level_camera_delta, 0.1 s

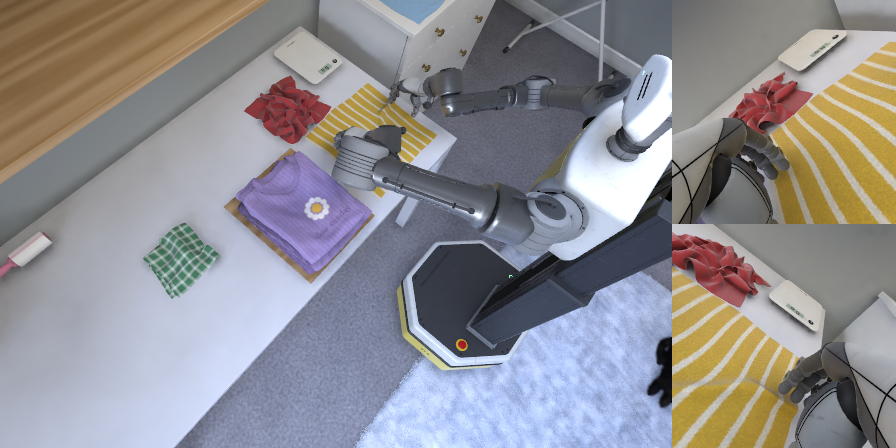R 341 1193 995, -1 100 1, -74 -2 67, 76, tips 11 5 134, 25 97 136, 7 97 135, -11 97 131. L 162 1193 797, -1 100 1, 72 2 -69, 76, tips 11 -5 133, 25 -97 136, 6 -96 136, -12 -97 132. Base. Camera 1250, 8 91 40, 100 -9 0

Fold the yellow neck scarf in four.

R498502501500499500501t500500500i500500500m500500500r500500500 L498502501500500499501t500500500i501499500m500500500r500500500 B500500500
